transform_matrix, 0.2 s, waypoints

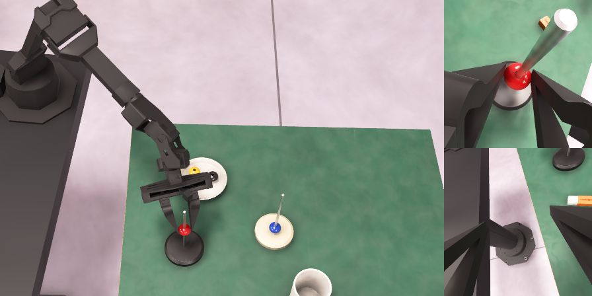R 358 -182 185, -12 76 -63, 99 5 -13, 66. L 489 71 103, 24 -61 -76, -94 -34 -2, 27. Camera 555 -598 1395, 0 56 -83, 100 7 5
right matrix: 0.063 0.991 -0.121 0.358 0.643 0.053 0.764 -0.182 0.764 -0.126 -0.633 0.185; gripper: 0.066
left matrix: 0.249 -0.939 0.238 0.489 -0.717 -0.344 -0.606 0.071 0.651 -0.019 -0.759 0.103; gripper: 0.027

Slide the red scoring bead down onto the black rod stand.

right matrix: 0.064 0.991 -0.121 0.358 0.642 0.052 0.765 -0.181 0.764 -0.127 -0.632 0.185
left matrix: 0.249 -0.939 0.238 0.490 -0.719 -0.344 -0.604 0.071 0.649 -0.021 -0.760 0.070; gripper: 0.024
